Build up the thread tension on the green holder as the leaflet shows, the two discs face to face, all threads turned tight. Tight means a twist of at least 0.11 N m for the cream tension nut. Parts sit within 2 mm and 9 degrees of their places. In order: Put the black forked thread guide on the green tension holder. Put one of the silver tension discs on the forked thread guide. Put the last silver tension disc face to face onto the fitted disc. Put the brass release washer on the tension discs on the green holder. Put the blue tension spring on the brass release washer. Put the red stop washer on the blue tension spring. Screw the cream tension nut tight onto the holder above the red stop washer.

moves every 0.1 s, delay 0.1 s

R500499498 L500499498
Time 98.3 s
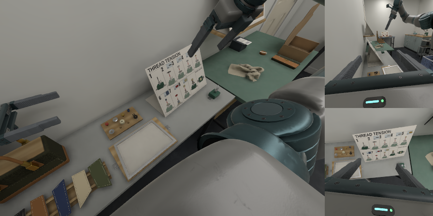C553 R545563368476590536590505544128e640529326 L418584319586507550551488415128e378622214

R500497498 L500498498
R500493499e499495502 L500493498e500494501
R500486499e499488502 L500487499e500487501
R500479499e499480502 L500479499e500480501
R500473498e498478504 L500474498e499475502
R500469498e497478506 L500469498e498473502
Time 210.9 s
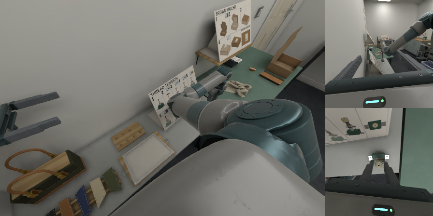C553 R593684402501600499584500554037e527623348 L419584318586507550551488415128e379622213

R500499499500432501500
R500500499500432501500
R500500499500432501500
R501499499500432501500
R501499499500432501500
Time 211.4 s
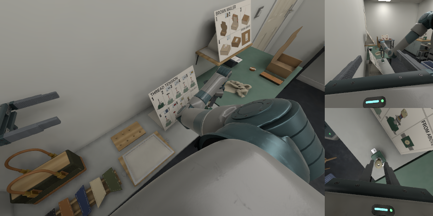C553 R592684402501600499495501600037e539633338 L418584318586507550551488415128e378622213

R500499499500432501500
R500499499500432501500
R500499499500432501500
R500499499500432501500
R500499499500432501500
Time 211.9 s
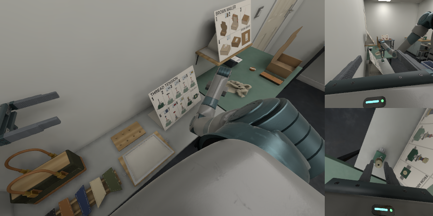C553 R592684402501600499411501545037e555640329 L418584318586507550551488415128e378622213

R500499499500433501500
R501498499500433501500
R500498499500432501500
R500498499500432501500
R500499499501432502500
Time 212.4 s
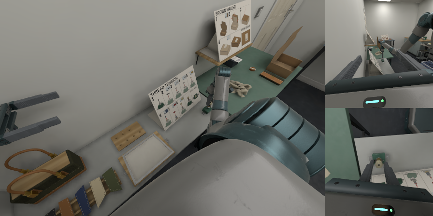C553 R592684402501600499416501446037e575640322 L418584318586507550551488415128e378622213

R500498500501432502500e543486493
R500498500500432501500
R500498500500432501500
R500498500500436501500e537480499
R500498499501456501500
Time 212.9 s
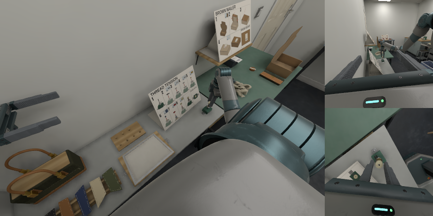C553 R592684402501600499505499400037e595634319 L418584318586507550551488415128e378622213

R500498499501478501500
hold
R500498500500499501463
hold
hold
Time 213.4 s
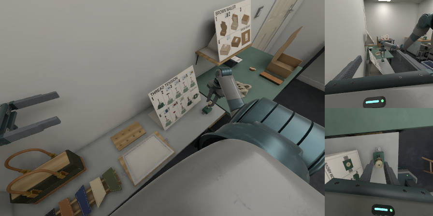C553 R592684402500600500544500410035e602630319 L418584318586507550551488415128e378622213

R500498500501501500500
R500498500501505500500
R500498500501524500500
R500498500501545500500
R500498500501561500500e461519503
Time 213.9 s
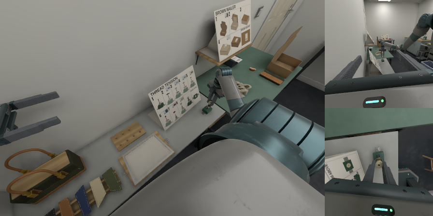C553 R592684402500600499536499407025e601631319 L418584318586507550551488415128e378622213

R500498500501567500500
R500498500501569499500
R500498500500570499500
R500498500500570500500e452511512
R500498500500569500500
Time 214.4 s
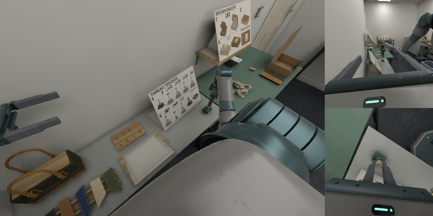C553 R592685402500600500443500418024e584639320 L418584318586507550551488415128e378622213

R500498500500569500500
R500498500500569500500
R500498500500569500500
R500498500500569500500
R500498500500569500500
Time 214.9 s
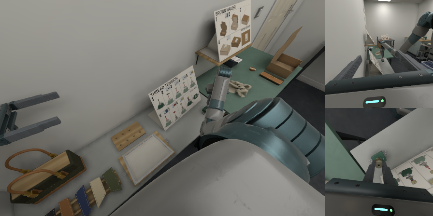C553 R592685402500600500400500509024e564641326 L418584318586507550551488415128e378622213

R500498500500569499500
R500498500500569499500
R500498500500569500500
R500498500500569500500
R500498500500569500500
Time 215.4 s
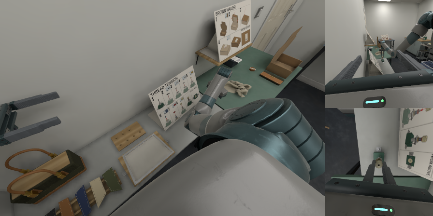C553 R593685402500600500458500591024e546637334 L418584318586507550551488415128e378622213

R500498500500569500500
R500498500500569500500
R500498500500569500500
R500498500500569500500
R500498500500569500500
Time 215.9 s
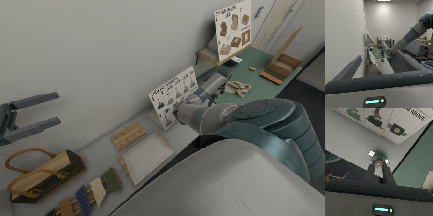C553 R593685402500600500557500582024e532628344 L418584318586507550551488415128e379622213

R500498500500569500500
R500498500500569500500
R500498500500566500500
R500498500500546500500
R500498500500524500500
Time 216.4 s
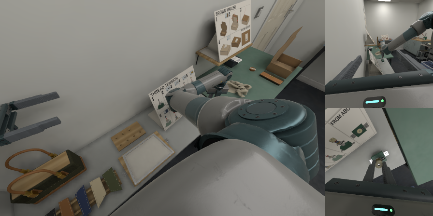C553 R593685402500600500600500492024e524615354 L418584318586507550551488415128e379622213

hold
hold
hold
R500498500500500499513
hold
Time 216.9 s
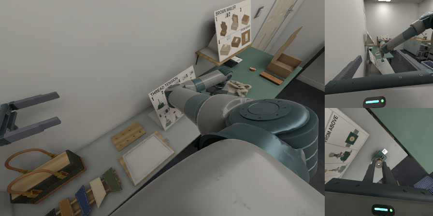C553 R592685402499600500596500472024e522613355 L418584318586507550551488415128e378622213

hold
R500499498500500500500
R500499498500496500500
R501499498500477500500
R501499499500455500500e509520487
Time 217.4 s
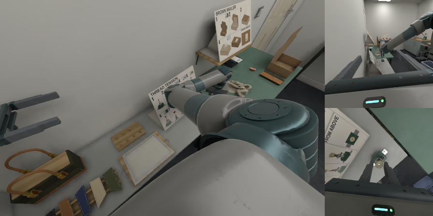C553 R592684402500600500596500473037e522613355 L419584318586507550551488415128e379622213

R500499499500439500500
R500500499500433501500
R500499499500432501500
R501499499500432501500
R500499499500432501500e524526478
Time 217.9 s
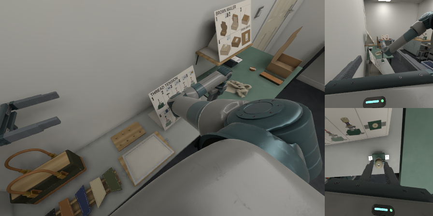C553 R593684402500600500584500554037e528622348 L419584318586507550551488415128e378622213

R500499499500432501500
R500500499500432501500
R500500499501432501500
R500499499501432501500
R500499499501432501500
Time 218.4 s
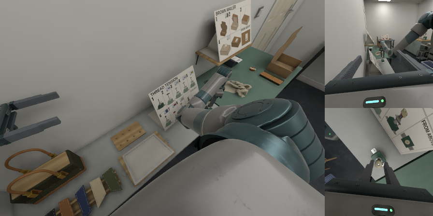C553 R592684402500600499495501600037e539633338 L418584318586507550551488415128e378622213

R500499499500432501500
R501499499500432500500
R500499499500432500500
R500499499500432501500
R500499499500432501500
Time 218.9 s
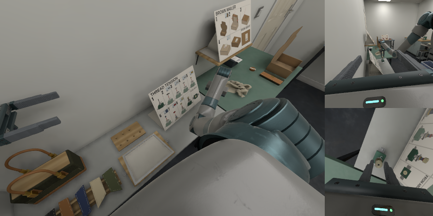C553 R592684402501600500411501546037e555640329 L418584318586507550551488415128e378622213

R501498499500432501500
R500499499500432501500
R500498499500433501500
R500499499500433501500
R501498500501432501500e543489491
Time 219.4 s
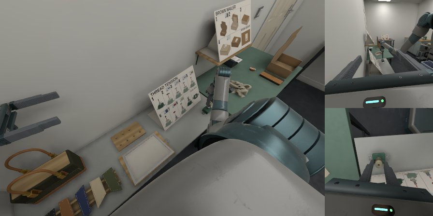C553 R592685402501600499416500446037e575640322 L418584318586507550551488415128e378622213

R500498500501432501500
R500498500501432501500
R500498500500432501500e541481497
R500498500500436501500
R500498500500456501500
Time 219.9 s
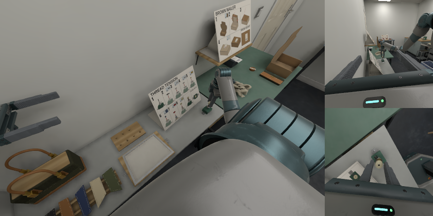C553 R592685402501600500505500400037e595634319 L418584318586507550551488415128e378622213

R500498499501478501500
hold
R500498499501499501463
hold
hold
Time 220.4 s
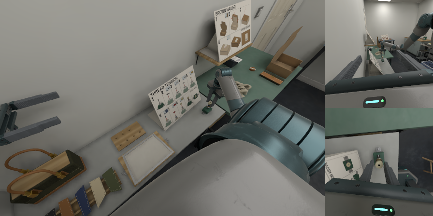C553 R592685402500600500543500410032e602630318 L418584318586507550551488415128e378622213

hold
R500498500500504500500
R500498500500524500500
R500498500500546500500e471515503
R500498500500562500500
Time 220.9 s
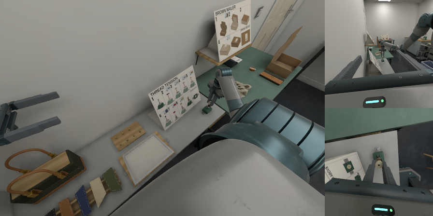C553 R592685402500600500529500404025e600631318 L418584318586507550551488415128e378622213

R500498500500567500500
R500498500501569500500e454517508
R500498500501569500500
R500498500501569500500
R500498500501569500500
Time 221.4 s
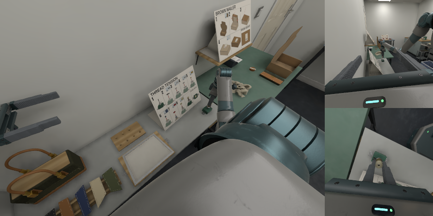C553 R592685402500600500434499425024e583639320 L418584318586507550551488415128e378622213

R500498500500569499500
R500498500500570499500e451502517
R500498500500569499500
R500498500500569499500
R500498500500569499500
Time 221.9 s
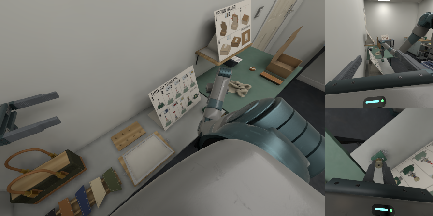C553 R592684402500600500402500519024e563641326 L418584318586507550551488415128e378622213

R500498500500569499500
R500498500500569500500
R500498500500569500500
R500498500500570500500
R500498500500570500500
